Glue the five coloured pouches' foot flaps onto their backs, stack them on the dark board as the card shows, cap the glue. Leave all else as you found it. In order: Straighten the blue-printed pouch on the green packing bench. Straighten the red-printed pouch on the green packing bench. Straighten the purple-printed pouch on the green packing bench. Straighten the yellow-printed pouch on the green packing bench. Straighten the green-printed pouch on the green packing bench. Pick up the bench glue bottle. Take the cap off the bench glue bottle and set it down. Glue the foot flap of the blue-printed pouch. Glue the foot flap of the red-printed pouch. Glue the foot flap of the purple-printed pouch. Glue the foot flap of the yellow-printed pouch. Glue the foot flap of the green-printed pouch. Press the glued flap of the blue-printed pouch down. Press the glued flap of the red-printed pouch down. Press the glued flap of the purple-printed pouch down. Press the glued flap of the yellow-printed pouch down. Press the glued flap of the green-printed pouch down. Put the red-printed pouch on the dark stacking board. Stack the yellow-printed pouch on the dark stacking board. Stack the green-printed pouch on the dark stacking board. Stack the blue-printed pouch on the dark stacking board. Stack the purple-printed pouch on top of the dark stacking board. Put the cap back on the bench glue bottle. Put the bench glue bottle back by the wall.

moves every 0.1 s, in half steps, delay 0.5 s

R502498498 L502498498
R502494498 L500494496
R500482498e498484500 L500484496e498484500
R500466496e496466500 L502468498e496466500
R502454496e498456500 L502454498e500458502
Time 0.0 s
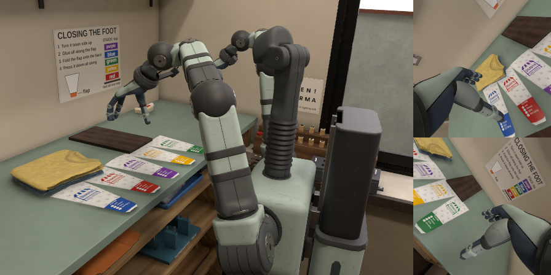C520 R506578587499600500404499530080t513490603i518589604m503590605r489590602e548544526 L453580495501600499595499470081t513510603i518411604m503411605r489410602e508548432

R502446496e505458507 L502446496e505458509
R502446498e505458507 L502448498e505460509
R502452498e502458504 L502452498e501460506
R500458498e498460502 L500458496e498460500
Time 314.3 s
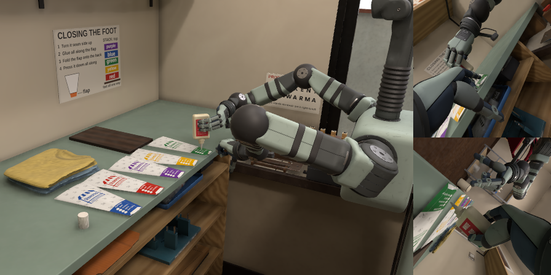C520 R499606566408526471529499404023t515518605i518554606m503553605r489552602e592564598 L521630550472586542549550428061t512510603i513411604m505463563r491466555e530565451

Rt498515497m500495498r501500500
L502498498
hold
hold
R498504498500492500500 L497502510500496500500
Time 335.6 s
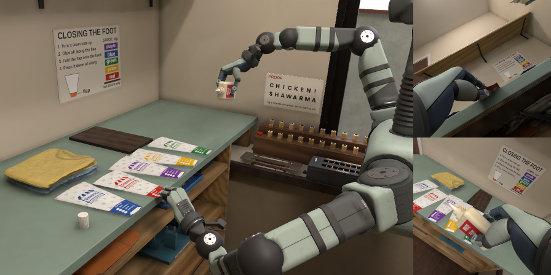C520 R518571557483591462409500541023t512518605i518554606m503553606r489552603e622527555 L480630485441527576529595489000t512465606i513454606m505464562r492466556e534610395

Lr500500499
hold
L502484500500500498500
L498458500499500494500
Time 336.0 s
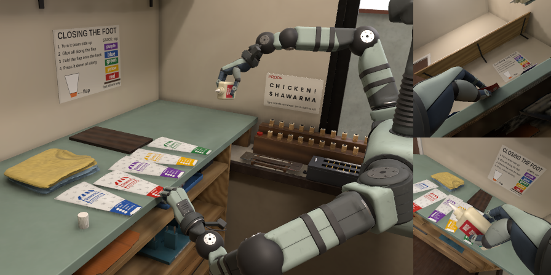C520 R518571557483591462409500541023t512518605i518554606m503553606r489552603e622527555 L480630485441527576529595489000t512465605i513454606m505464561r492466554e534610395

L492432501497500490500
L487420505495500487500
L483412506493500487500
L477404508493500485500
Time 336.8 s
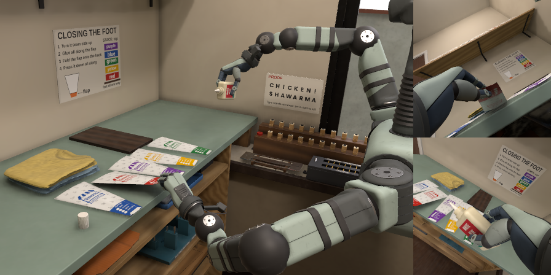C520 R518571557483591462409500541023t514518605i518554606m503553606r489552603e622527555 L479618486443532576535593487000t513466606i514455606m505464559r492466553e534601390

L451412509498496498500
L446416497498490500500
L450434475500480500500
L456460450500470500500
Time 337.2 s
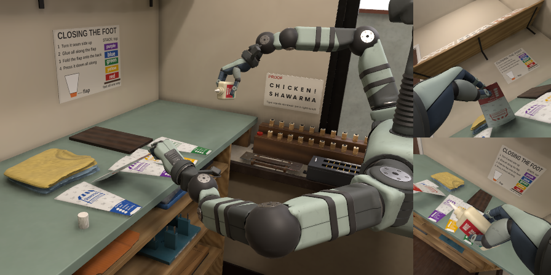C520 R518571557483591462409500541023t513518605i518554606m503553606r489552603e622527555 L472598488447541574544588483000t513466606i514455606m505464559r492466553e536587386

Rt499515497 L464482434500464500500
L466490429500462500500
L477494444500470500500e503506492
L490498473
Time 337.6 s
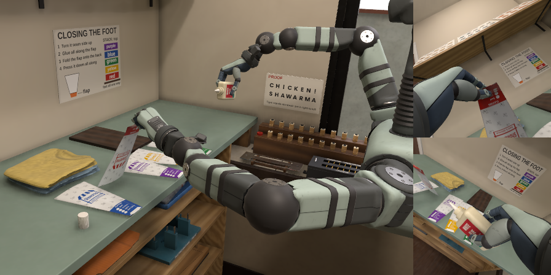C520 R518571557483591462409500541023t513518605i518554606m503553606r489552603e622527555 L461579490446543572547587484000t513466606i514455606m505464559r492466553e535578390

hold
hold
hold
hold
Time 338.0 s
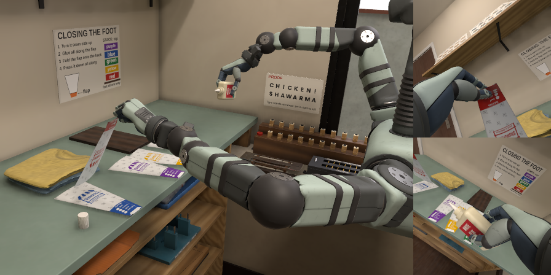C520 R518571557483591462409500541023t513518605i518554606m503553606r489552603e622527555 L451573477430543557550587496000t513466606i514455606m505464559r492466553e536576388

hold
L504498502
hold
hold
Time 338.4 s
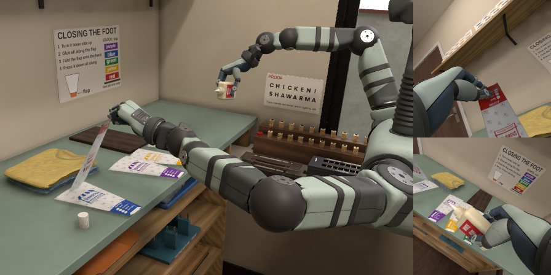C520 R518571557483591462409500541023t513518605i518554606m503553606r489552603e622527555 L449573473426543552550586499000t513466606i514455606m505464559r492466553e537577387

hold
B502499498
B510498490
B521496479
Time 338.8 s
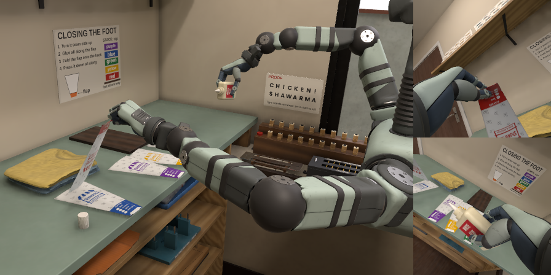C520 R518571557483591462409500541023t513518605i518554606m503553606r489552603e622527555 L449573473426543552550587499000t513466606i514455606m505464559r492466553e537577387

B531493469
B539491461
B546489453
B549488449
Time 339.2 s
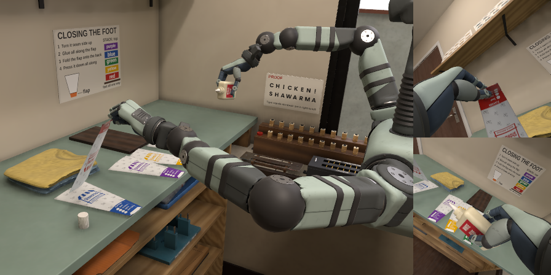C520 R518571558483591463409500541023t513518605i518554606m503553606r489552603e622527555 L449573474427543553550587499000t513466606i514455606m505464559r492466553e536577388

B551487447
B549488449
B547488451
B541490458
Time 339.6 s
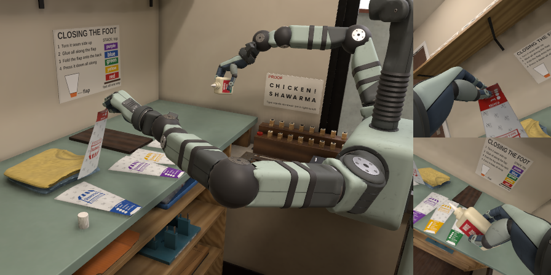C520 R516572579479591464414500550023t513518605i518554606m503553606r489552603e619527564 L439574503433543560550586494000t513466606i514455606m505464559r492466553e519577405

B534492465
B525495474
B514497485
hold
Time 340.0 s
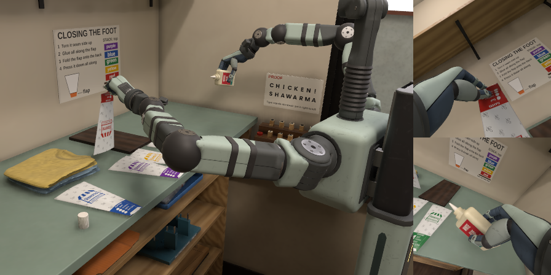C520 R518571611474591468423500563023t513518605i518554606m503553606r489552603e618527579 L430574548443543570548586486000t513466606i514455606m505464559r492466553e494577438

hold
hold
L500500502
hold
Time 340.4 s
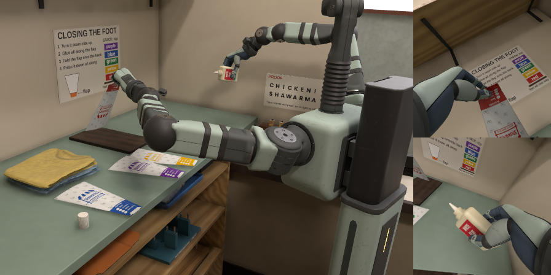C520 R522572630471591470429500570023t513518605i518554606m503553606r489552603e618526590 L428574576450543575547586481000t513466606i514455606m505464559r492466553e480577463

hold
hold
hold
hold
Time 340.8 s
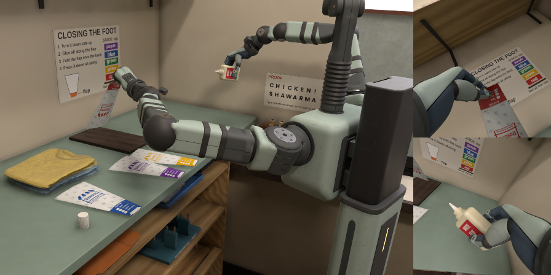C520 R522571630471591471429500571023t513518605i518554606m503553606r489552603e619526591 L428573576450543575546587482000t513466606i514455606m505464559r492466553e479577465

hold
hold
hold
hold
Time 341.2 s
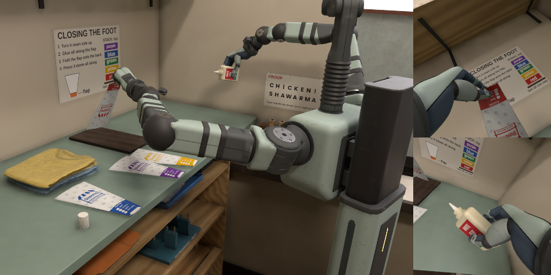C520 R522571630471591471429500571023t513518605i518554606m503553606r489552603e618527591 L428573576450543575547586481000t513466606i514455606m505464559r492466553e479577465

hold
hold
L498500500
L475512508500502500500
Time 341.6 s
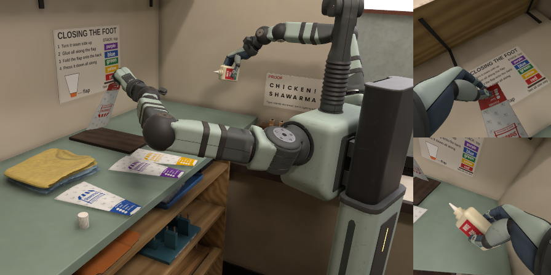C520 R522571630471591471429500571023t513518605i518554606m503553606r489552603e618527591 L428573576450543575547587481000t513466606i514455606m505464559r492466553e479577465

L453526514502504500500
L450540515
L463550511502502500500
L494554499500502498500
L525556490
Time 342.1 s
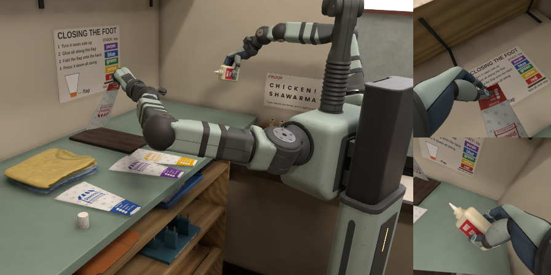C520 R522571630471591471429500571023t513518605i518554606m503553606r489552603e618527591 L427574577450543575546587481000t513466606i514455606m505464559r492466553e479577465

L542556484498500496500
L544554482499500494500
L544556484499500494500
L542560484497500492500e501526484
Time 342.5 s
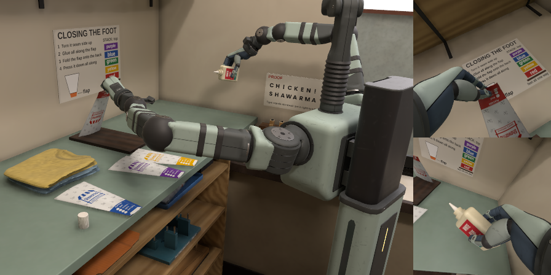C520 R522571630471591471429500571023t513518605i518554606m503553606r489552603e618527591 L418584580452543577547586481000t513466606i514455606m505464559r492466553e478580471

L536562485495500487500
L529562487493500485500
L527560490493500485500
Rt499515497i499492498r501497499 L523556492493500485500
